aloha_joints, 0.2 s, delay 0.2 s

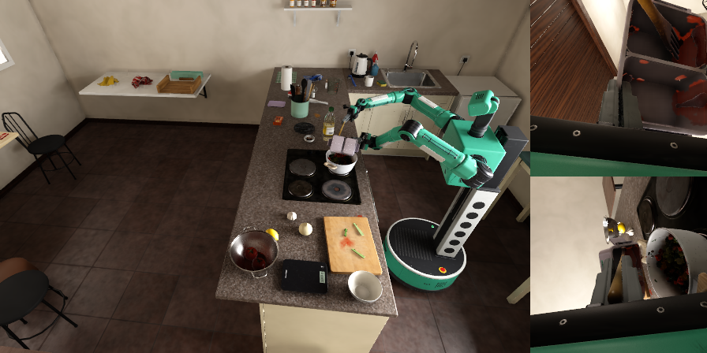R joints 103 50 -106 81 -13 30 11, 778 -208 273, 51 82 -25, -3 -27 -96, 8. L joints 115 -17 -141 83 37 -111 -159, 705 -23 257, 80 48 37, 9 50 -86, 2. Torso joints 633. Base. Camera 834 1633 1305, 21 -73 -65, -97 -25 -3
[2.013, -0.300, -2.455, 1.449, 0.640, -1.938, -2.782, 0.02, 1.805, 0.870, -1.846, 1.416, -0.225, 0.524, 0.185, 0.08, 0.633, 0.000, 0.000, 0.000]

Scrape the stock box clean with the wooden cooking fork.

[2.016, -0.300, -2.459, 1.454, 0.627, -1.939, -2.774, 0.00, 1.955, 0.848, -1.994, 1.419, -0.336, 0.560, 0.313, 0.00, 0.633, 0.000, 0.000, 0.000]
